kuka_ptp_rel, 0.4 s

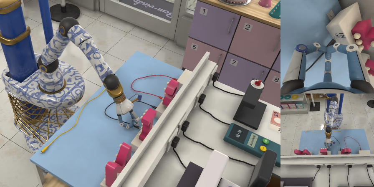R joints -10 24 -21 101 22 21 43, 660 -75 31, 59 -8 -80, 28 -91 30, 1, tips 0 -9 133, 7 3 129, -6 6 134. Torso joints 305. Base. Camera 1065 -895 1225, -30 62 -72, 86 50 8

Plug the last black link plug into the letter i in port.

PTP_REL {A1 -1.36, A2 2.33, A3 -1.95, A4 -4.03, A5 -1.25, A6 3.97, A7 2.97}
GRIP(0.0)
